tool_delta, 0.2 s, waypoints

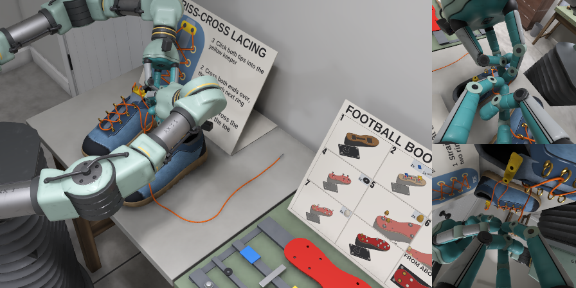R -142 810 959, -50 61 61, -76 2 -65, 7, tips 0 24 113, 5 1 144, -5 1 144. L -143 809 981, -10 59 -80, -72 -60 -35, 13, tips 0 -28 100, 8 -3 145, -7 -3 145. Base. Camera 1000, 0 70 72, 100 0 0

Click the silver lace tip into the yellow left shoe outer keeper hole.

R500500500500500500509t500500500i484499490m518499489 L500500500500500500490t500499501i490504495m509504495 B500500500
